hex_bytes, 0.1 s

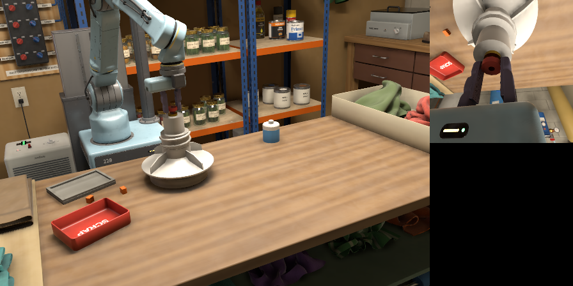R -127 309 1087, 0 100 0, 87 0 49, 26. Base. Camera 521, -2 37 93, 100 6 0

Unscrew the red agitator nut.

8207FF8067FE7FF577CA4800800800
